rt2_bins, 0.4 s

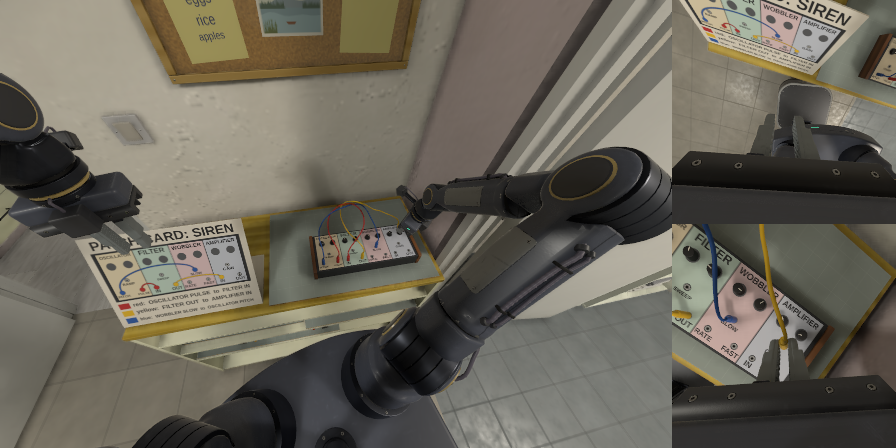R 399 -425 134, 35 6 -94, 47 -87 12, 10. L 374 205 430, 0 0 -100, 0 -100 0, 22. Base. Camera 42 -30 745, 58 -24 -77, -39 -92 0

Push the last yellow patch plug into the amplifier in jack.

0 101 144 120 164 92 104 254 128 128 128 128 128 128 205 128 128 128
